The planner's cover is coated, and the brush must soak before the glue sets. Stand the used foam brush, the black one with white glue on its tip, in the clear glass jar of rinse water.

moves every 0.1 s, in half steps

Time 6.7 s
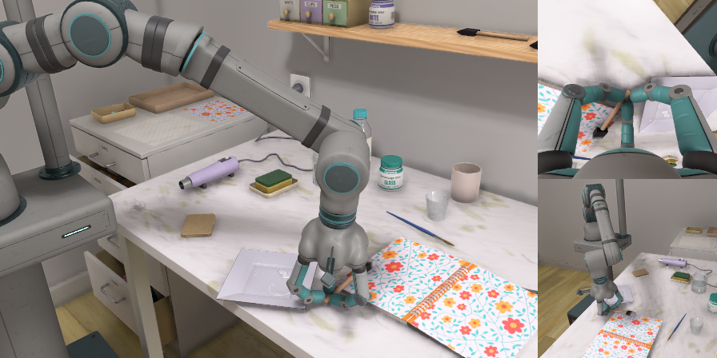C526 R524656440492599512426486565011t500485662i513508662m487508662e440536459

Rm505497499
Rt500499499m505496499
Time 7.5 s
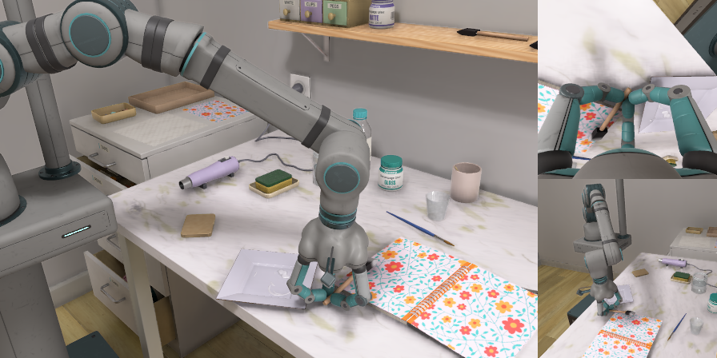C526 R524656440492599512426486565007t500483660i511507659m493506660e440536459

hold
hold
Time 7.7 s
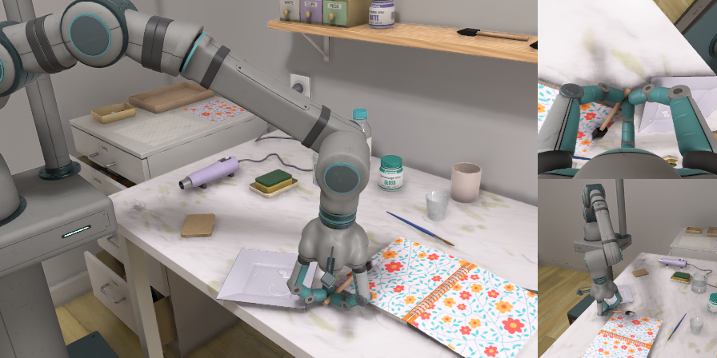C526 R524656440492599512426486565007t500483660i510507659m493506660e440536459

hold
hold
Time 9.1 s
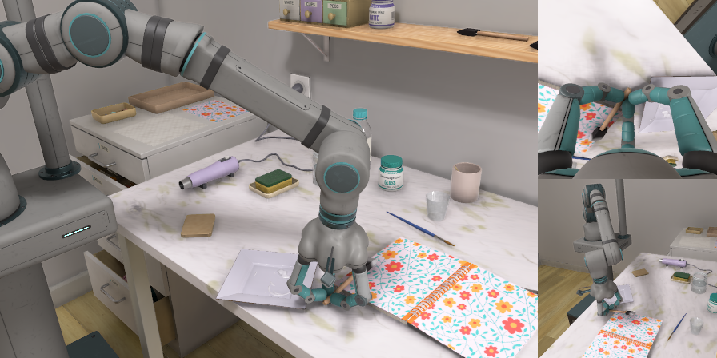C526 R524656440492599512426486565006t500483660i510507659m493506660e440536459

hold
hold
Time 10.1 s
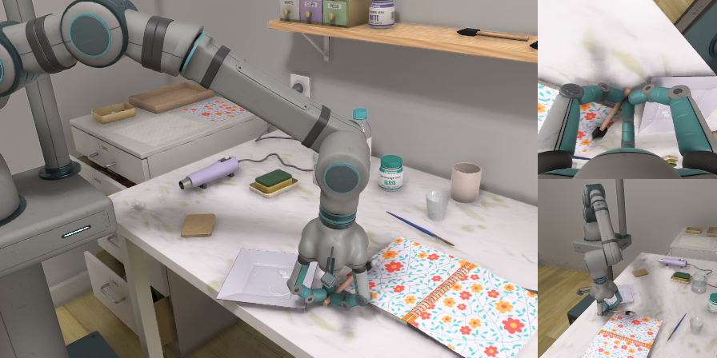C526 R524656440492599512426486565006t500483660i510507659m493506660e440536459

hold
hold
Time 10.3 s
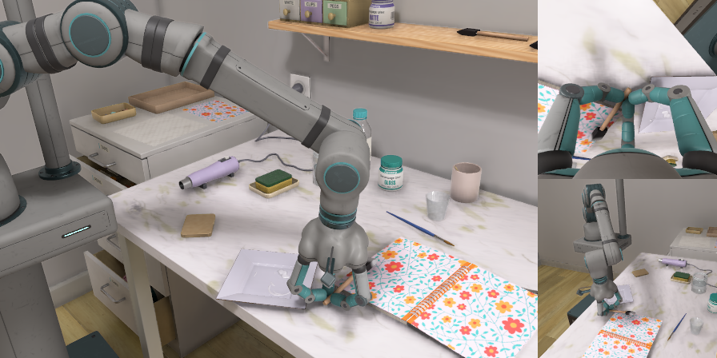C526 R524656440492599512426486565006t500483660i510507659m493506660e440536459

hold
hold
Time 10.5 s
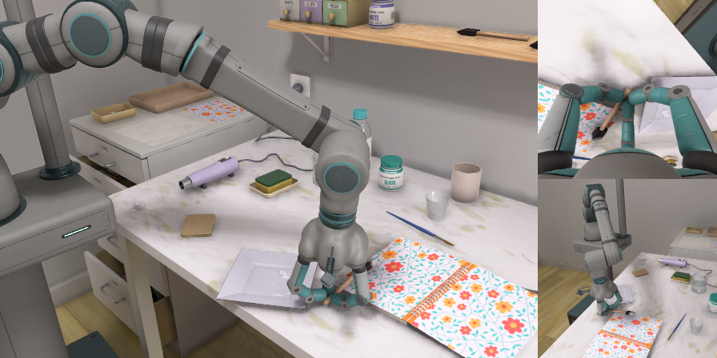C526 R524656440492599512426486565006t500483660i510507659m493506660e440536459

hold
R500490500
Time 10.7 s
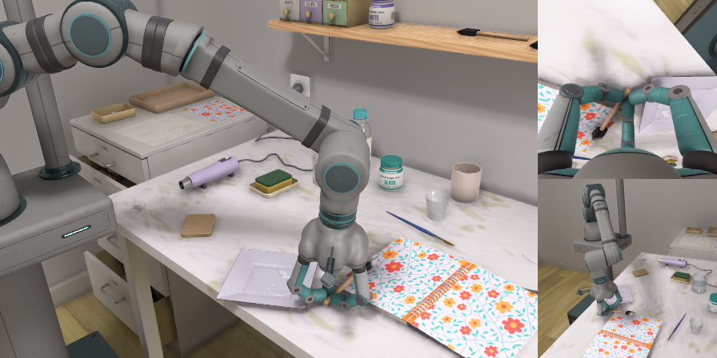C526 R524656440492599512426486565006t500483660i510507659m493506660e440536459

R500478500498498499500
R501450507491490496500
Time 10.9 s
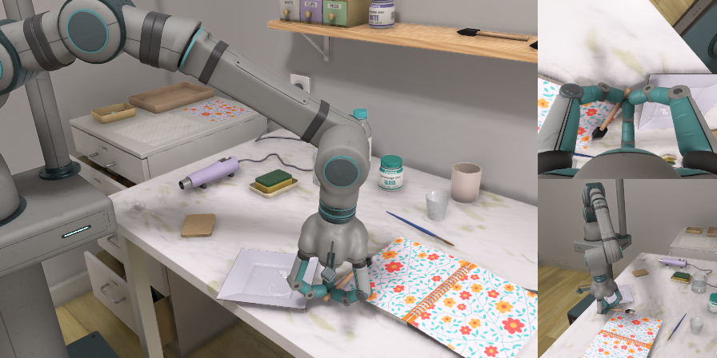C526 R524653440493599510425488565006t500483660i510507659m493506660e439534459

R502428514485482490500
R504412524479474485500
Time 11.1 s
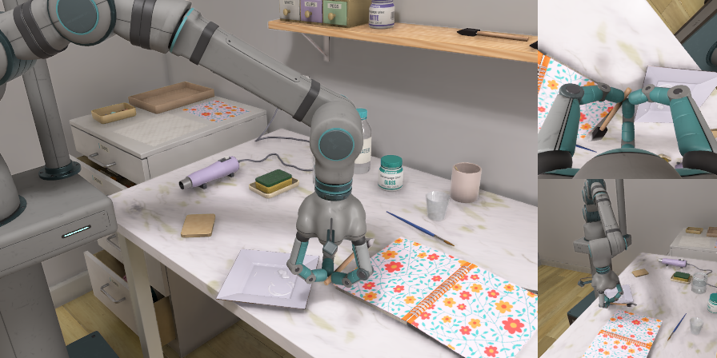C526 R525644441497600503419496559006t500483660i510507659m493506660e435528462

R503414535474468485500
R506416546472464484500
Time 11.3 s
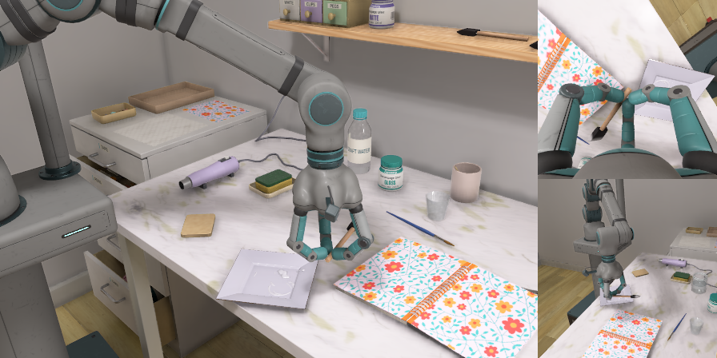C526 R525634445503600493412506548006t500483660i510507659m493506660e429520466

R505422552472464484500
R506426559470466483500
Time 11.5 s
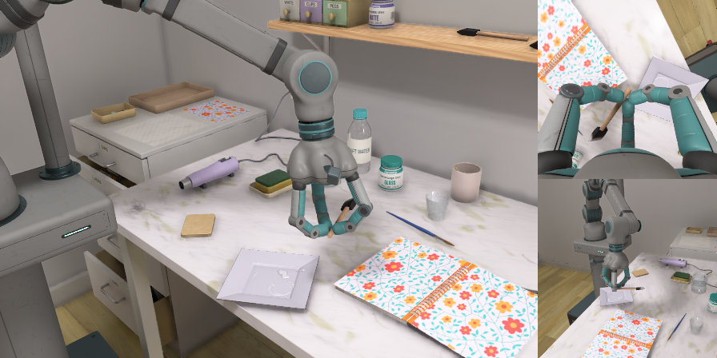C526 R526626451511598484407516534006t500483660i510507659m493506660e423513471

R507432566470466483500
R509438572473464482500
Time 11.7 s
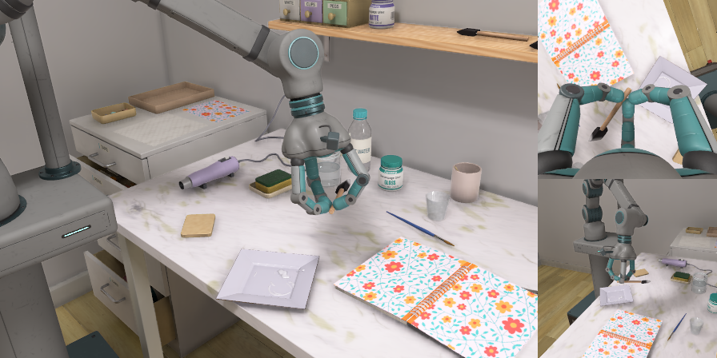C526 R528618458520595475405526519006t500483660i510507659m493506660e417508475

R510444574473464482500
R511450577473466482500
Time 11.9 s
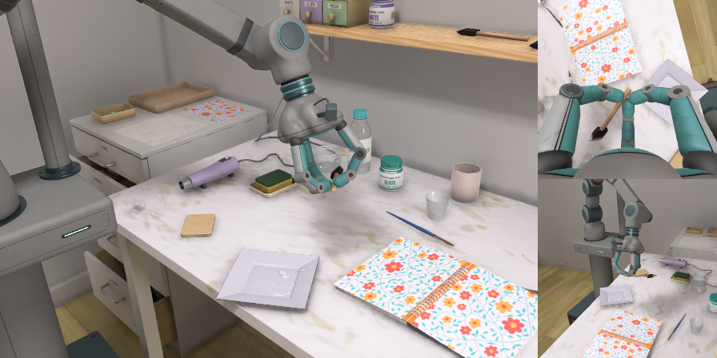C526 R529612466530590469406533503006t500483660i510507659m493506660e411505479

R512454580473466482500
R513458582471464481500
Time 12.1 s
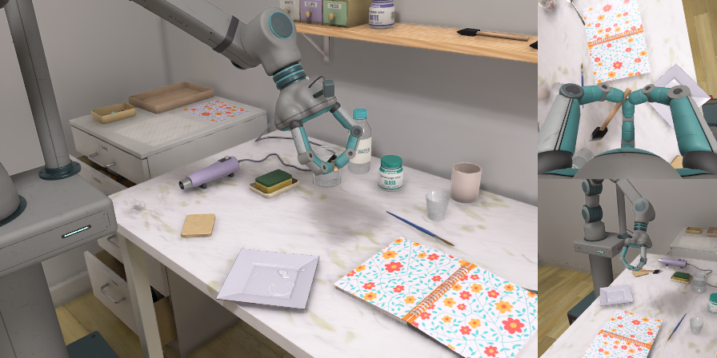C526 R531607475541584464409539487006t500483660i510507659m493506660e407503482

R513460582471464481500
R512466584473466482500
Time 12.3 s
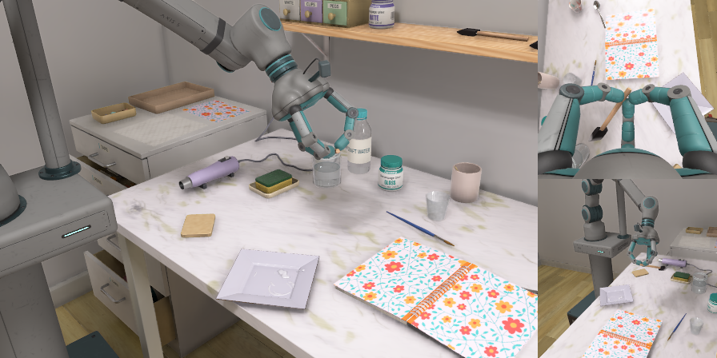C526 R533603484551577461414542471006t500483660i510507659m493506660e403502484

R513470585473466482500
R514474588474464480500
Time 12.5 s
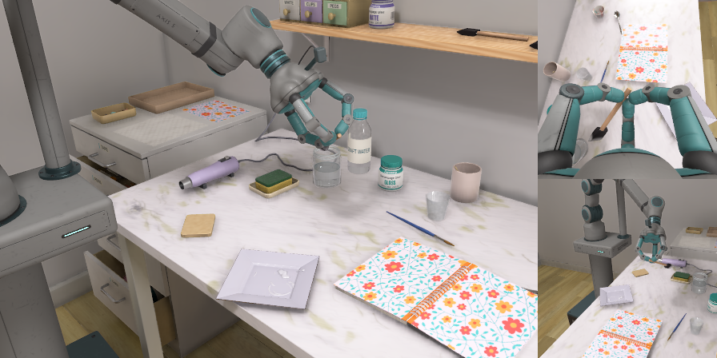C526 R535599494561569461422544456006t500483660i510507659m493506660e401502486

R513478587474464480500
R514482588473464482500
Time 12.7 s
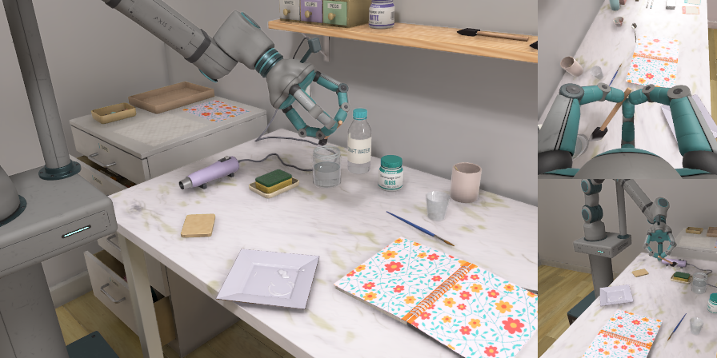C526 R536597503570561463432544442006t500483660i510507659m493506660e400503488

R514486588473464482500
R516488589473464482500
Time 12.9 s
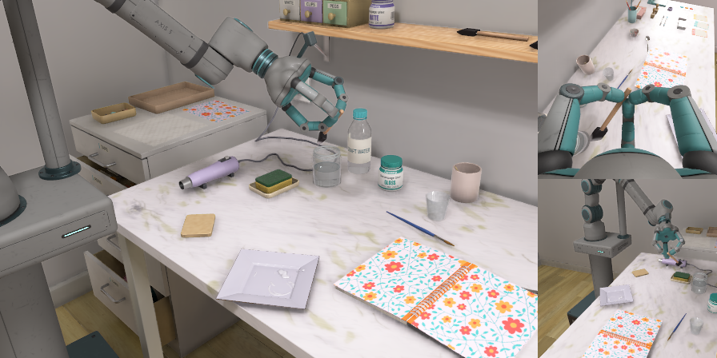C526 R538595513579552467443541429006t500483660i510507659m493506660e400504490

R516492589473464482500
R516496589473462482500
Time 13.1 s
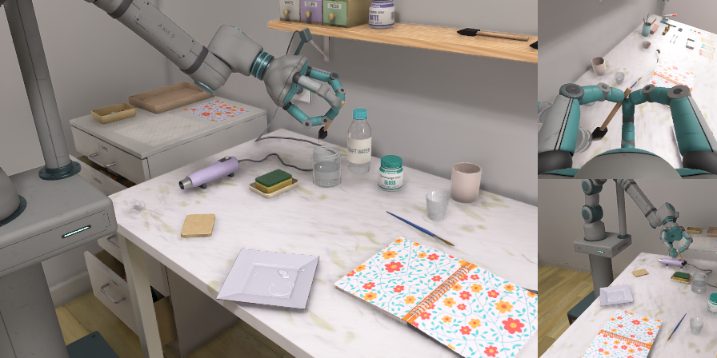C526 R540594524586544473456536418006t500483660i510507659m493506660e401506492

R514500588474462480500
R515506586474464480500
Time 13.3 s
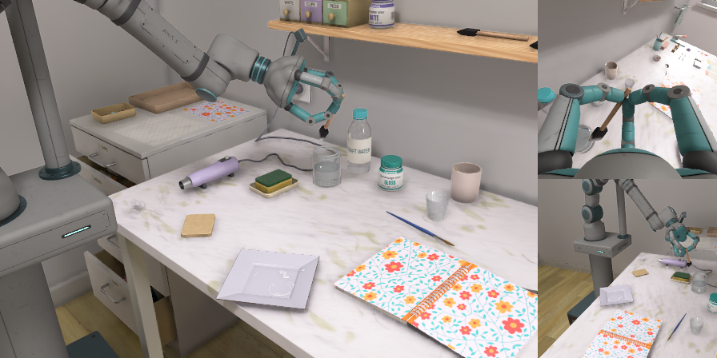C526 R542594534592535481470530409006t500483660i510507659m493506660e403509494

R516510584473466482500
R516512575477470484500
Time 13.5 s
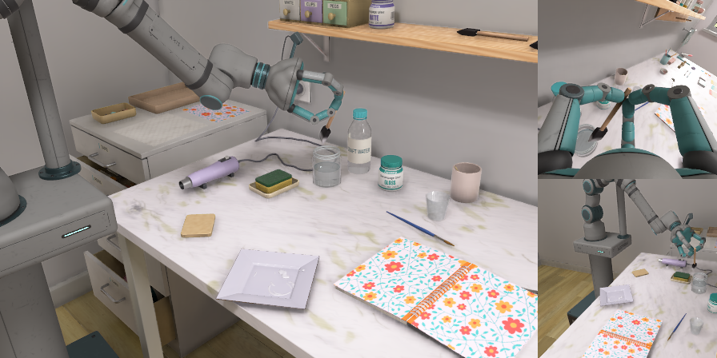C526 R544595543595528489483521404006t500483660i510507659m493506660e406512496

R514512561482474487500
R510510538490484493500
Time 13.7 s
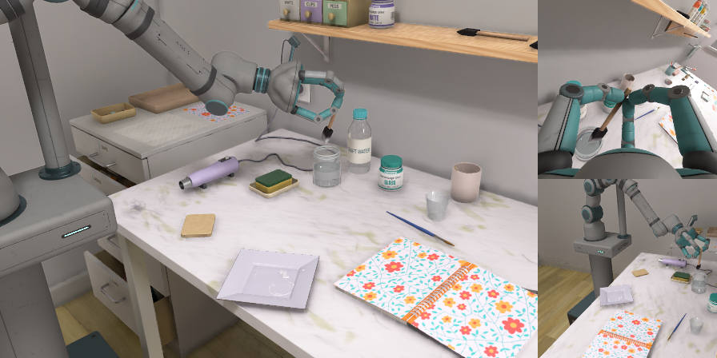C526 R545596550597524496492516402006t500483660i510507659m493506660e408515498

R507504517496492496500
R504500504
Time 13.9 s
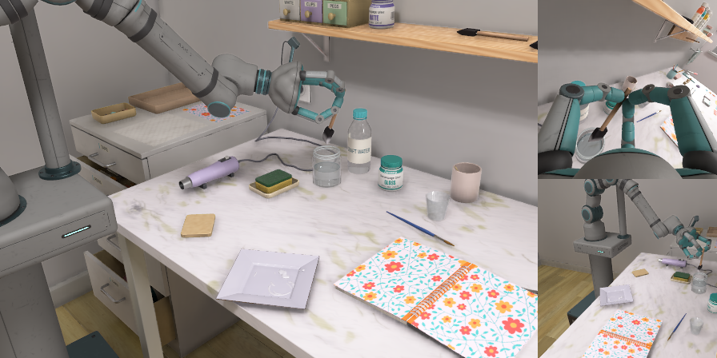C526 R545597551597522497494515401006t500483660i510507659m493506660e409517498

hold
hold
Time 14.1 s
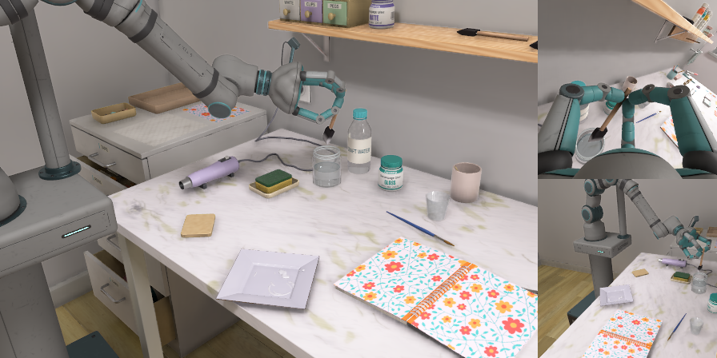C526 R546597551597522497494515401006t500483660i510507659m493506660e409517498

hold
hold
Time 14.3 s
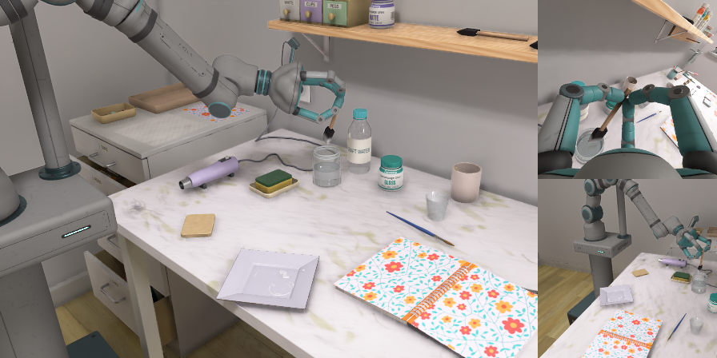C526 R546597551597522497494515401006t500483660i510507659m493506660e409517498

hold
hold
R501498498
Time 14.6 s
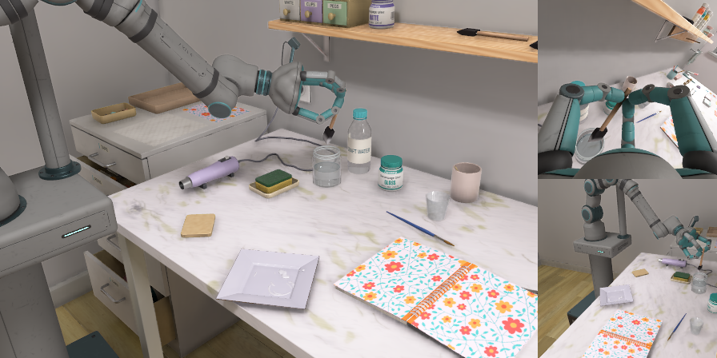C526 R546597551597522497494515401006t500483660i510507659m493506660e409517498

hold
hold
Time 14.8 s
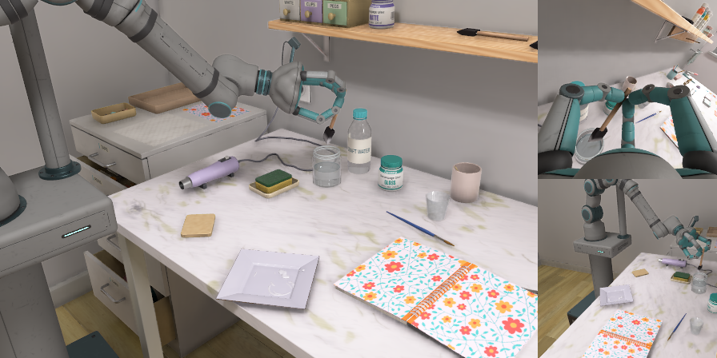C526 R546596551597522497494515401006t500483660i510507659m493506660e409517498

hold
hold
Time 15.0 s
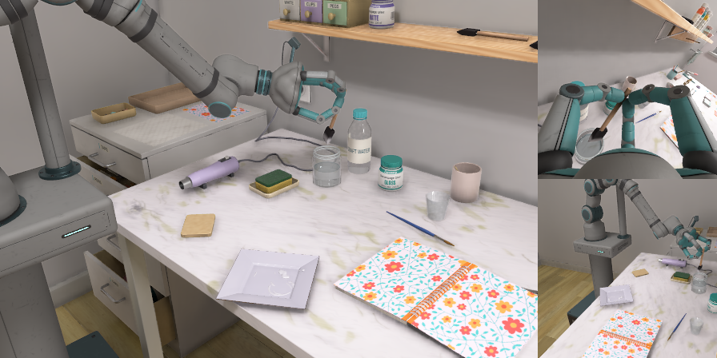C526 R546596551597522497494515401006t500483660i510507659m493506660e409517498

hold
hold
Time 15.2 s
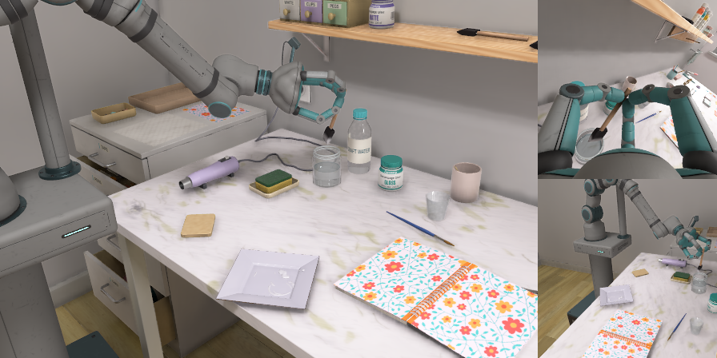C526 R546596551597522497494515401006t500483660i510507659m493506660e409517498

hold
hold
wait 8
